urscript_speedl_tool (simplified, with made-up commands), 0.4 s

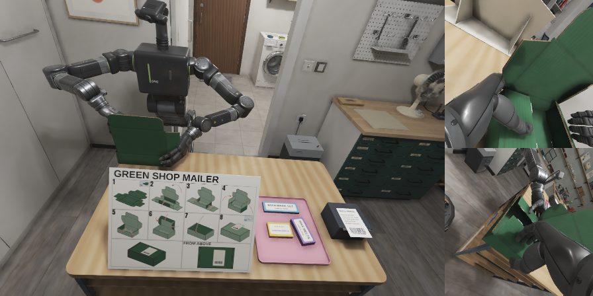R -397 606 826, 2 97 -22, 100 -1 5, 42, tips 16 20 124, 21 74 124, 4 79 124, -12 83 121, -27 84 109. L -201 629 769, -93 33 -15, -22 -18 96, 95, tips 15 8 122, 21 -98 126, 4 -106 126, -13 -107 122, -28 -104 102. Base. Camera 1564, 6 61 79, 99 -10 0

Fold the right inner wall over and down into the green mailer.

right: speedl(in_tool([0.017, 0.011, 0.076, 0.00, 0.00, 0.00]), a=5)
right: rq_move(131)
right: set_thumb([-0.003, -0.035, 0.006])
right: set_index([-0.001, 0.017, 0.003])
right: set_middle([0.000, 0.004, 0.003])
right: set_ring([0.000, -0.010, 0.000])
right: set_little([0.000, -0.008, 0.000])
left: speedl(in_tool([0.000, 0.000, 0.000, 0.00, 0.00, 0.00]), a=5)
left: rq_move(3)
left: set_thumb([0.003, 0.001, 0.001])
left: set_index([0.000, 0.000, 0.000])
left: set_middle([0.000, 0.000, 0.000])
left: set_ring([0.000, 0.000, 0.000])
left: set_little([0.000, 0.000, 0.000])
set_base([0.000, 0.000, 0.000])
